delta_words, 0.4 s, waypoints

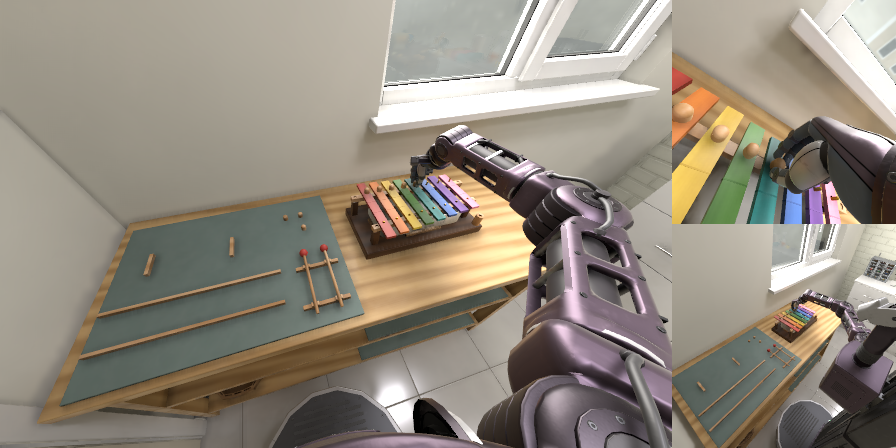R 249 424 569, 0 100 0, -3 0 100, 9, tips 13 29 104, 19 50 105, 5 51 105, -8 34 50, -18 33 45. Base. Head -13 47. Camera 552, 0 74 68, 100 0 0

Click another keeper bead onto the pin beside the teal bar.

R right 1 up 4 tipaway 0 close 9t501508498i499494498m501496499r500501498l500501498 B500500500 E500500
